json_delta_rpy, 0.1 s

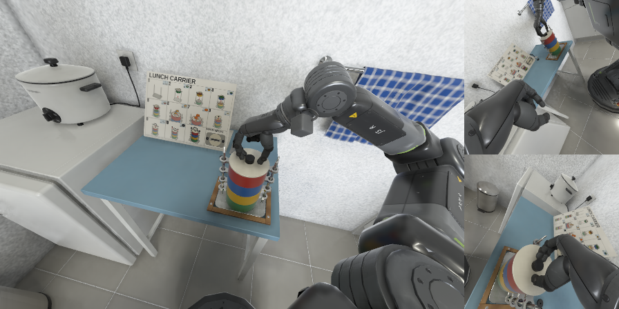R 368 -263 1006, 0 0 -100, 85 53 0, 33, tips 14 17 124, 24 65 125, 8 65 124, -10 43 56, -22 41 51. L 393 337 1102, 0 -1 -100, -25 97 -1, 5, tips 15 -32 124, 15 -62 126, 6 -43 74, -10 -40 66, -22 -39 59. Base. Head -31 35. Camera 142 -46 1282, 61 -43 -67, -52 -85 8

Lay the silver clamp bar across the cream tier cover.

{"right": {"grip": 0.42, "thumb": {"thumb_x": 0.5, "thumb_y": 4.4, "thumb_z": 0.0}, "index": {"index_x": -1.2, "index_y": 3.3, "index_z": 1.1}, "middle": {"middle_x": -1.7, "middle_y": 2.3, "middle_z": 0.6}}}
